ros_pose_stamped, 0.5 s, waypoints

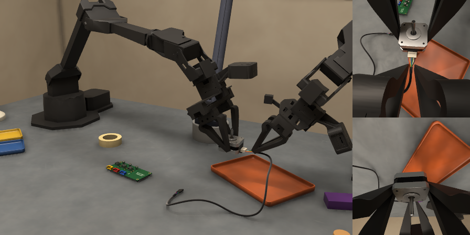R 239 144 94, 1 50 -87, -100 0 -1, 41. L 238 201 91, 8 -59 -80, -100 -3 -7, 9. Camera 942 388 382, -84 -44 -31, -46 89 0
right_pose: {position: {x: 0.2393, y: 0.1440, z: 0.0944}, orientation: {x: -0.683, y: 0.683, z: 0.179, w: 0.187}}
right_gripper: {position: 0.0414}
left_pose: {position: {x: 0.2384, y: 0.2014, z: 0.0914}, orientation: {x: 0.674, y: -0.668, z: 0.249, w: 0.194}}
left_gripper: {position: 0.0089}

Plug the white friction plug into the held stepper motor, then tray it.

right_pose: {position: {x: 0.2384, y: 0.1458, z: 0.0944}, orientation: {x: -0.683, y: 0.682, z: 0.182, w: 0.188}}
right_gripper: {position: 0.0314}
left_pose: {position: {x: 0.2358, y: 0.2170, z: 0.1064}, orientation: {x: 0.674, y: -0.668, z: 0.249, w: 0.194}}
left_gripper: {position: 0.0278}
